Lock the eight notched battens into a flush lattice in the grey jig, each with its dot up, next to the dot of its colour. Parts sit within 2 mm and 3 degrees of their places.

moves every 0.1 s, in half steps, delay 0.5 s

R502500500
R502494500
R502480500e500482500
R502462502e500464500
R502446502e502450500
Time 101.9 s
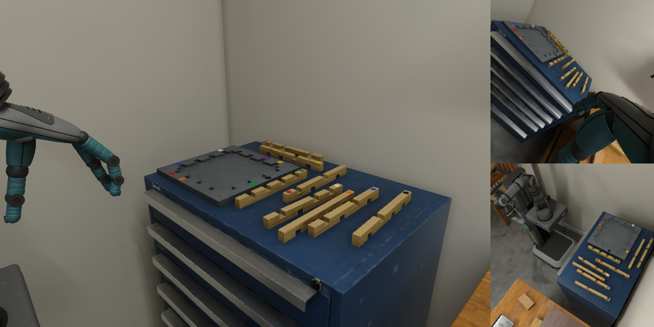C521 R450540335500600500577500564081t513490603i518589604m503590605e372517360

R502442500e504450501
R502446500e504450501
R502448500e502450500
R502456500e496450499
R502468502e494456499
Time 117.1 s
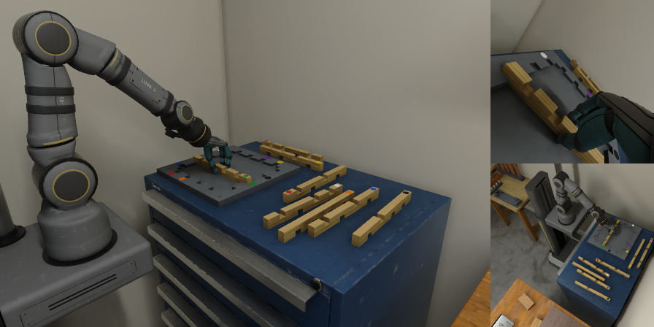C521 R478590480508600505574490567015t512526605i518554607m503554609e412499414

Ri500499500m500499499
R502498500
R502494500
R502480499
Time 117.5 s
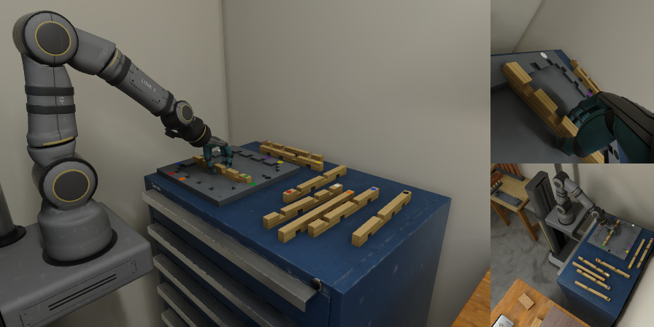C521 R478590480508600505574490567028t512519605i518560606m503560607e412499414

R502464499
R503450513
R508444537t500501500
R518450570
R528466604
R540482625
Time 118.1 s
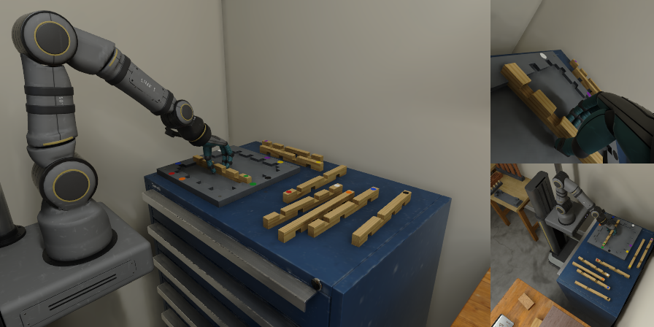C521 R479589480508600505574491567027t513519605i518559606m504559605e411499413

R550492634502500500500
R568498626
R588500612
R608502588502498499500
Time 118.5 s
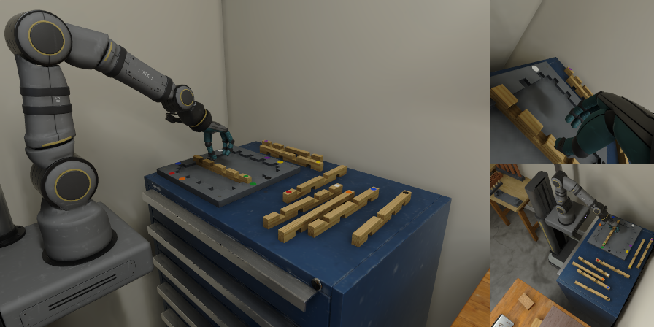C521 R480579487508600505574491567027t513520605i518559606m504559605e413499416

R625502561
R638506535
R645510514
R638516500502500500500
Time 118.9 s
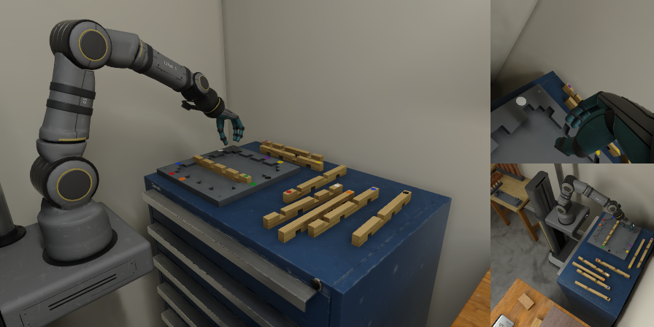C521 R488577508508600505574491567026t513520605i518559606m504559605e424504427

R621520492
R591526491
R560530492502498499500
R532526493
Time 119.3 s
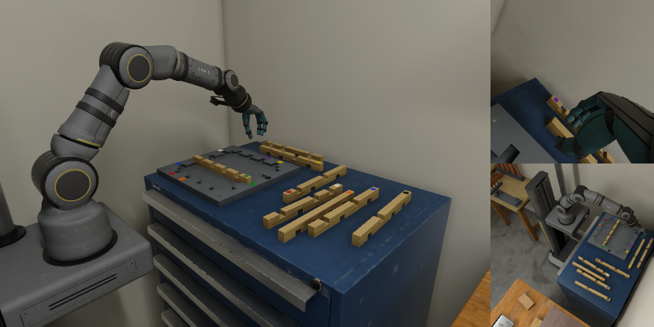C521 R508577521507600505574491567026t513520605i518559606m504559605e440516439

hold
hold
hold
hold
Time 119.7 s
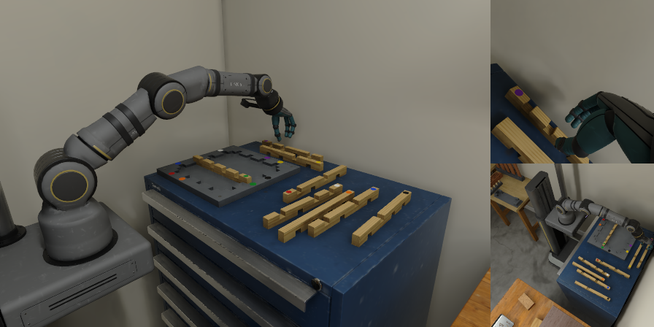C521 R530581521507600506574491567026t513520605i518559606m504559605e454533444

hold
hold
R500498500
hold
